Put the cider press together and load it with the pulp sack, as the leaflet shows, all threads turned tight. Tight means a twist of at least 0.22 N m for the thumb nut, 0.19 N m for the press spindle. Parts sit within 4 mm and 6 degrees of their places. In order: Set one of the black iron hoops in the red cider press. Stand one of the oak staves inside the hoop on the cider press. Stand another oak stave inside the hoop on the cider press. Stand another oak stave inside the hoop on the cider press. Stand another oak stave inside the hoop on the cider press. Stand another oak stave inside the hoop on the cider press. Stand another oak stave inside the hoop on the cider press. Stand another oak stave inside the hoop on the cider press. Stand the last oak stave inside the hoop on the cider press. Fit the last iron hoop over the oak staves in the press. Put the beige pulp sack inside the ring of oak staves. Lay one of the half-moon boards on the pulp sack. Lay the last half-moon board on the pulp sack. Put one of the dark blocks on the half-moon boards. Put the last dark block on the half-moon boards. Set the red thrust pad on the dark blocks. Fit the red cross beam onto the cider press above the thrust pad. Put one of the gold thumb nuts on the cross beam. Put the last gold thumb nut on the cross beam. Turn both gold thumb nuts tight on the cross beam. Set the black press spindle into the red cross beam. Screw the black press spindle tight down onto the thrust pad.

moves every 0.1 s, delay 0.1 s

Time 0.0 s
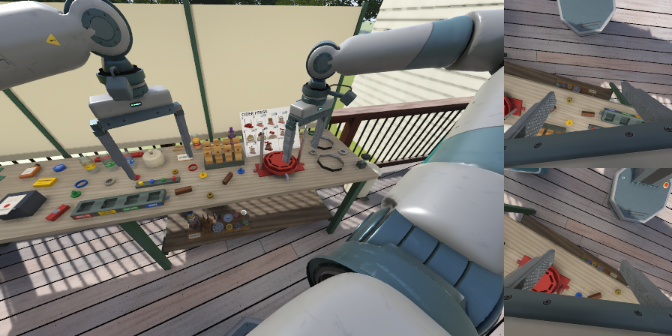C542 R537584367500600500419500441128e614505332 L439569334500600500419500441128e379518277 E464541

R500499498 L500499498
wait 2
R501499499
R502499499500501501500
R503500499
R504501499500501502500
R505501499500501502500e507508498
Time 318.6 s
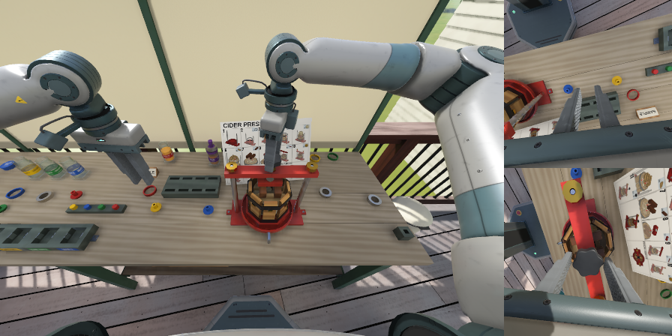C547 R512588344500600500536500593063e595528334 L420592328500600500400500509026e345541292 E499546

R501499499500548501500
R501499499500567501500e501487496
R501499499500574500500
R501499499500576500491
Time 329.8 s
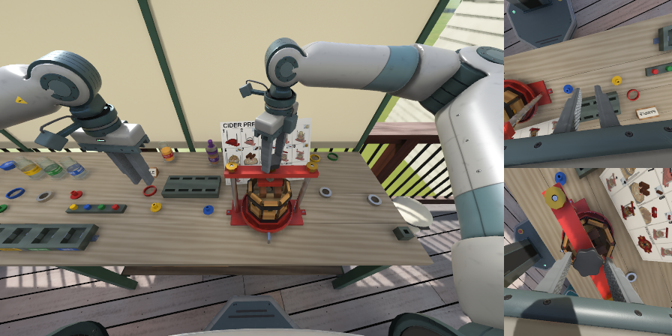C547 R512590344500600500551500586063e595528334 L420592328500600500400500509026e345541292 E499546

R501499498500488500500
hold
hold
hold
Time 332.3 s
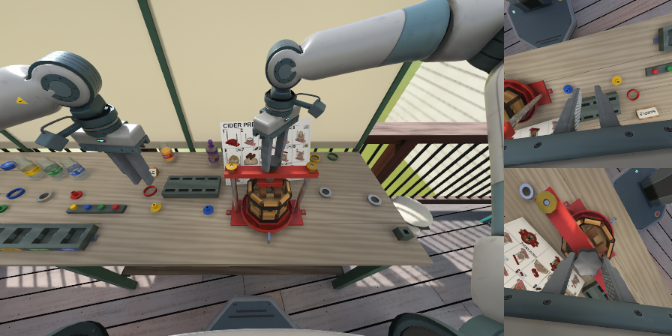C547 R511591344500600500425500434051e593505326 L420592328500600500400500509026e345542292 E499546

R501500498499574500500e489477490
R501499498499574500500
R501499498499570500500
R501499499500552500500
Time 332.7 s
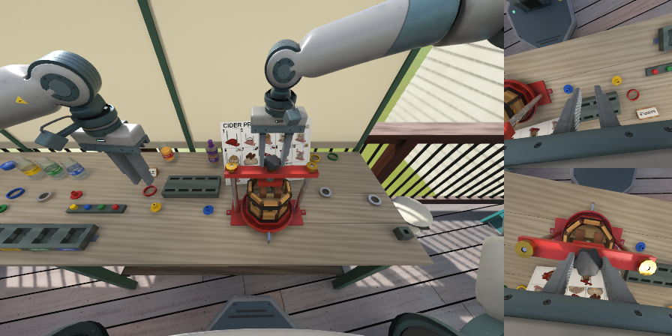C547 R511590344500600500400500509051e590497322 L420592328500600500400500509026e345541292 E499546

hold
R502499500
hold
hold
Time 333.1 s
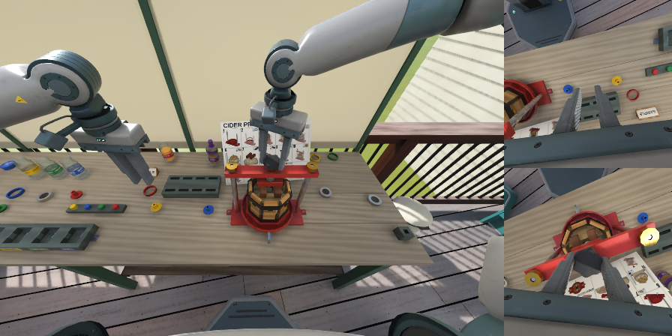C547 R512590344500600500414500551051e588493321 L420592328500600500400500509026e346541292 E499546

hold
R501499499500501500517
hold
hold
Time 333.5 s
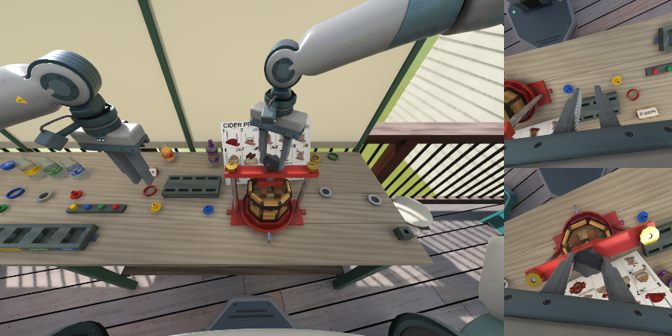C547 R512590344500600500414500551066e588493321 L420592328500600500400500509026e346541292 E499546

hold
R501499499
hold
R501494499
R501485499
R503470496500500500504e504486489
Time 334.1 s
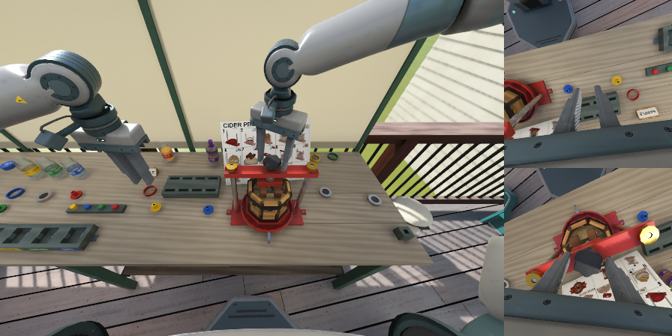C547 R512590344500600500415500552068e588493321 L420592328500600500400500509026e345541292 E499546

R507453491e509479480
R517449479500500500514
R530459462
R540475451500500500510
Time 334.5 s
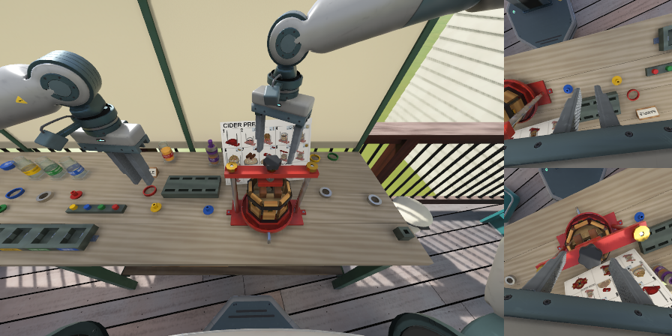C547 R513578342500600500415500552086e591487315 L420592328500600500400500509026e346541292 E499546

R543488448 L502498499500500500500
R537494455500500500504e537496472
R527497466e526497479
R517499478
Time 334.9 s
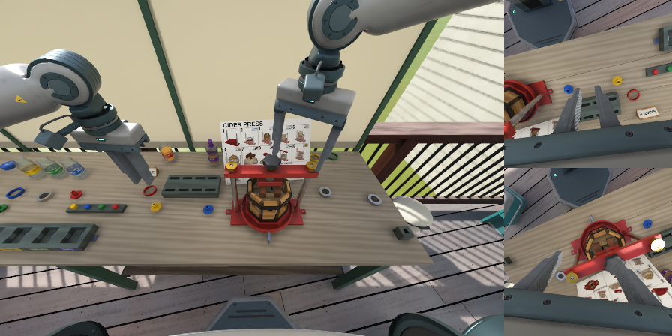C547 R525572327500600501415499552100e604483304 L420591328500600500400500509026e345541293 E499546

hold
hold
hold
hold
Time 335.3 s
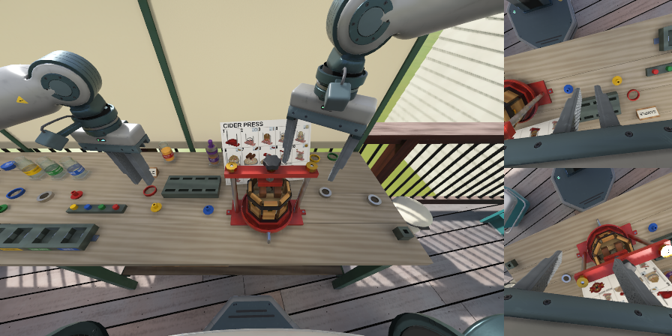C547 R529572322500600500415499552100e609483300 L420592328500600500400500509026e345542293 E499546

hold
hold
hold
hold
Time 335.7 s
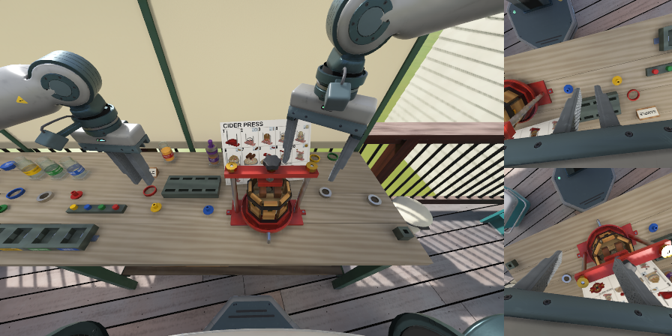C547 R529572322500600500415500552100e609483300 L420592328500600500400500509026e345542292 E499546

hold
hold
hold
hold
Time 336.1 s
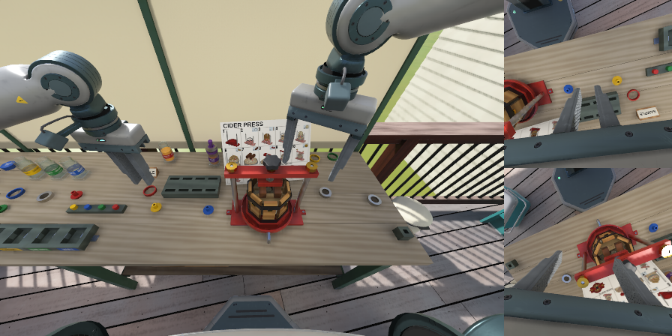C547 R529572322500600500415500552100e609483300 L420592328500600500400500509026e345542292 E499546

done
